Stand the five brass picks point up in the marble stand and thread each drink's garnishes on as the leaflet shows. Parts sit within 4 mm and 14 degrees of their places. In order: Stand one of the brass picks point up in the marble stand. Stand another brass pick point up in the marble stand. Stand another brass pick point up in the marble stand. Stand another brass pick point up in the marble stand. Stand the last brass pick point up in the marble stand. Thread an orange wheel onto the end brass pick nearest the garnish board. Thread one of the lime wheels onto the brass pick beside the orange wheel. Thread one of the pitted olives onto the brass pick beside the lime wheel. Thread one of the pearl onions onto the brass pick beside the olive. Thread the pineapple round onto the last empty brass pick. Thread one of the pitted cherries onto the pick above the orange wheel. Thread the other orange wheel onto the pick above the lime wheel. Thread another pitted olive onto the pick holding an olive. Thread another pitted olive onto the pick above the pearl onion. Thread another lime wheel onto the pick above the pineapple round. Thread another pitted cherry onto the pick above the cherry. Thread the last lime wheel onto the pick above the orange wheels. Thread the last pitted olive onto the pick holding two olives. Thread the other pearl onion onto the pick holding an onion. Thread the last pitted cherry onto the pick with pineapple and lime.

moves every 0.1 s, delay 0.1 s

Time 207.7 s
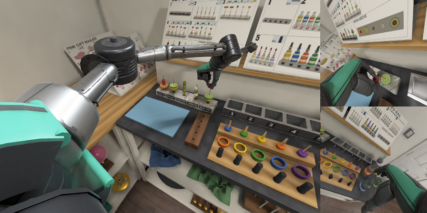C541 R596560273500600501565500576096t515488623i521606624m504606625r487607622l472604602e613552185 L549592384507600502529500404008t515470624i515438626m506456568r490459561l478460555e471535333 E541535

hold
L504501506
L507502511
L507504510
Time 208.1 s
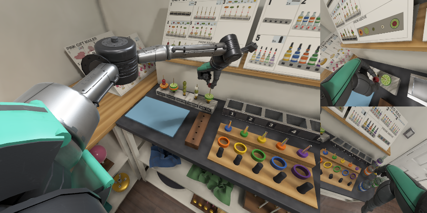C541 R596560273500600501565500576096t515488623i521606624m504606625r487607622l472604602e613552185 L550592386507600502529500404008t515470624i515438626m506456568r490459561l478460555e474536333 E541535

L504504506
L501505502
L500505501
L500507500
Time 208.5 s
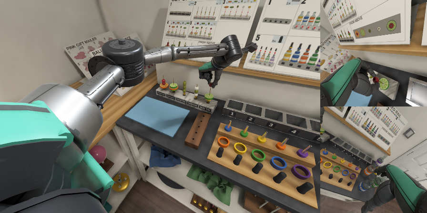C541 R596560273500600501565500576096t515488623i521606624m504606625r487607622l472604602e613552185 L551594388507600502529500404008t515470624i515438626m506456568r490459561l478460555e475537332 E541535

L500510500
L500515500
L499518500
L499520499
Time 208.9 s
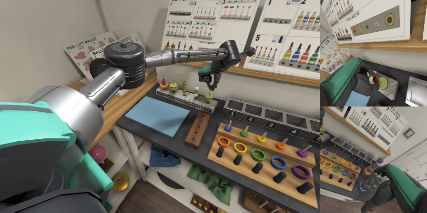C541 R596560273500600501565500576096t515488623i521606624m504606625r487607622l472604602e613552185 L551599388507600502529500404008t515470624i515438626m506456568r490459561l478460555e476539332 E541535

L500519500t499496499
L500515500t499499500i500502500
L500510500t500501500i500499500
Li500498500
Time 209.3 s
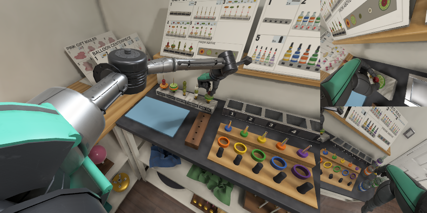C541 R596560273500600501565500576096t515488623i521606624m504606625r487607622l472604602e613552185 L551607388507600502529500404009t515470625i515438626m506456568r490459561l478460555e476542332 E541535

Lt501502500i500498500
L500500499t501502500i500497500
Lt500505500i499494500m500500501r500500501l500500501
Lt500503500i500495499m500500502r500500502l500501502
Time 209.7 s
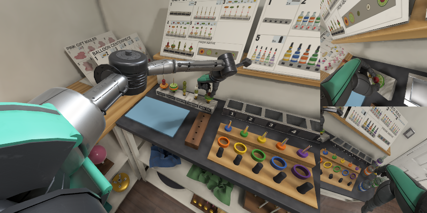C541 R596560273500600501565500576096t515488623i521606624m504606625r487607622l472604602e613552185 L551607388507600502529500404012t516473625i516435626m506456568r490459561l478460555e476543332 E541535

Lt500501500i500498499l501501503
L499498500t500499500m500500502r500500502l501501503
L499491500m500500502r500500502e499493501
L499484499m500500502r500500502e497489501
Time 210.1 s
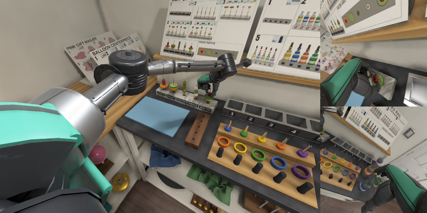C541 R596560273500600501565500576096t515488623i521606624m504606625r487607622l472604602e613552185 L551607388507600502529500404016t515475625i515432625m507456571r490459564l479461558e476542332 E541535

L495481495m500500502l500500501
L490482489t500502500i500498500m500500502r500501501
L481483480t499508500i499492500
L475484471t500513500i500487500m500500502
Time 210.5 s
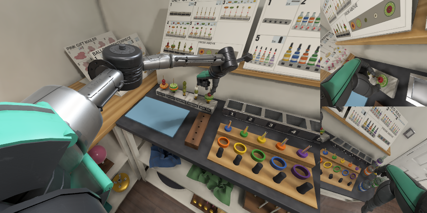C541 R596560273500600501565500576096t515488623i521606624m504606625r487607622l472604602e613552185 L549600385507600502529500404017t515475625i515431625m507456573r490460565l478461559e469538334 E541535

L472481465t500517500i500484500
L473476462t500516500i500485500e466487502
L474473461e469486500
L475473461e472489499
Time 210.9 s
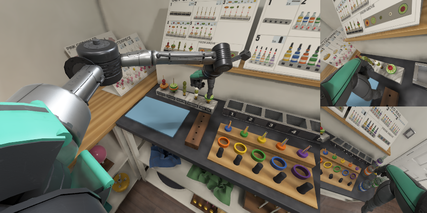C541 R596560273500600501565500576096t515488623i521606624m504606625r487607622l472604602e613552185 L538591370508600503529500404045t515494625i515412626m507456575r490460566l478461559e455533335 E541535

L476473462e475491498
L477475464e479492497
L482478472
L487486480
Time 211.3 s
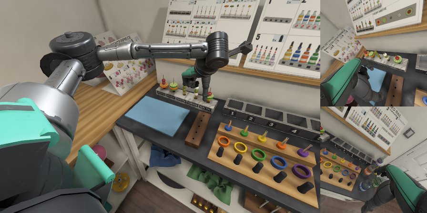C541 R596559273500600501565500576096t515488623i521606624m504606625r487607622l472604602e613552185 L528580355508600503529501404049t515497625i515410625m507456575r490460566l478461559e445530333 E541535

L493493489
L498497496
hold
hold
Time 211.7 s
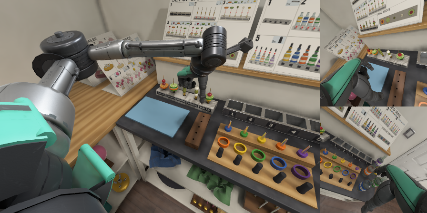C541 R596560273500600501565500576096t515488623i521606624m504606625r487607622l472604602e613552185 L526578352507600502529500404049t515497625i515410625m507456575r490460566l478461559e444530333 E541535

hold
hold
hold
hold
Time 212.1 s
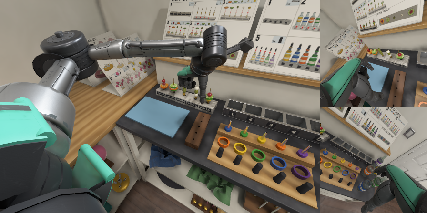C541 R596560273500600501565500576096t515488623i521606624m504606625r487607622l472604602e613552185 L526578352507600502529500404049t515497625i515410625m507456575r490460566l478461559e444530333 E541535

hold
hold
hold
hold
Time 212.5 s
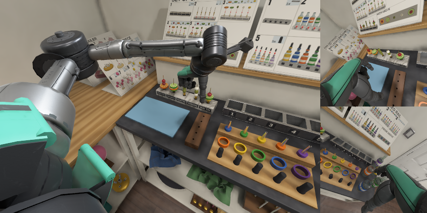C541 R596560273500600501565500576096t515488623i521606624m504606625r487607622l472604602e613552185 L526578352507600502529500404049t515497625i515410625m507456575r490460566l478461559e444530333 E541535

done
